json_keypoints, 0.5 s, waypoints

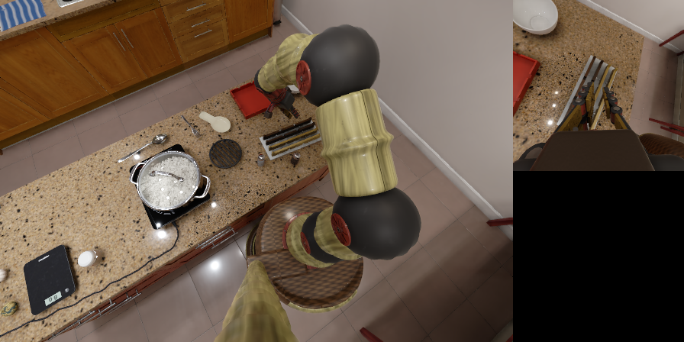R 567 -68 206, 8 -50 -86, -73 -62 29, 18. Base. Camera 33 183 965, 35 -6 -93, -15 -99 0
{"arm": {"points": [557.0, -8.7, 309.8, 580.9, -56.8, 200.8, 553.4, -80.2, 211.7]}, "base": [0.0, 0.0, 0.000]}

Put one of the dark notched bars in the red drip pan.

{"arm": {"points": [590.2, -19.7, 315.9, 621.1, -64.6, 207.3, 584.6, -74.3, 207.5]}}
